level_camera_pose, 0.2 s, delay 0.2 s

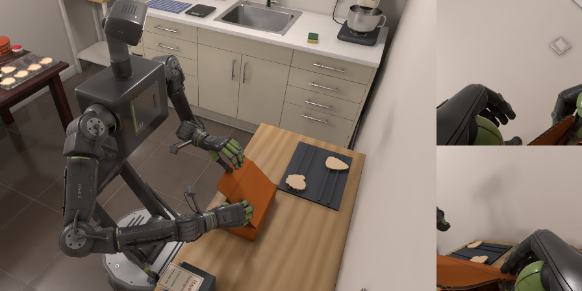R 102 882 710, 41 51 75, 89 -39 -23, 6, tips 13 35 124, 20 53 123, 4 59 124, -12 63 122, -26 62 110. L 72 802 794, 64 59 -50, -46 81 36, 26, tips 14 -28 124, 21 -69 125, 4 -69 125, -13 -69 121, -27 -71 110. Base. Camera 1012, 2 66 75, 100 -3 0
R525721427541551575589461477006t500500500i500500500m500500500r500500500l500500500 L518701449564559450454581536026t500500500i500500500m500500500r500500500l500500500 B500500500

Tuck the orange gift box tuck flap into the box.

R526721428540550576590463476000t507520493i500499499m500497499r500496499l497497500 L514709451564558450454581536034t501506501i500499500m500499500r500499500
